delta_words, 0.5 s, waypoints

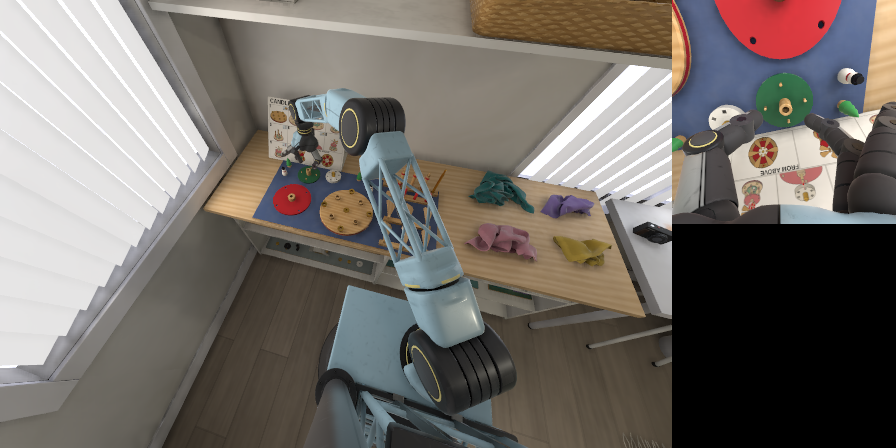R -140 787 813, -5 100 1, -87 -5 50, 57, tips 0 -41 176, 30 123 158, 0 39 178, -30 123 158. Base. Camera 899, 0 86 51, 100 0 0

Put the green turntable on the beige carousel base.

R down 35 away 9 tipaway 1 close 1t500500500i500502498m500500500r500502498 B500500500
